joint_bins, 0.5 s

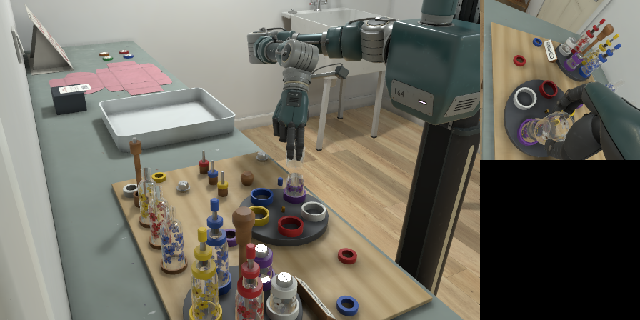R joints 75 53 -74 135 68 -67 32, 403 -29 159, -1 0 -100, 63 77 -1, 37, tips 15 19 124, 24 71 125, 6 71 125, -10 41 57, -22 41 52. Torso joints 617. Base. Camera 930 747 621, -39 -79 -47, -90 44 0

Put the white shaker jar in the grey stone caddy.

119 75 106 106 89 127 150 59 128 128 128 128 128 128 128 128 128 128 128 128 128 129 127 128 128 128 128
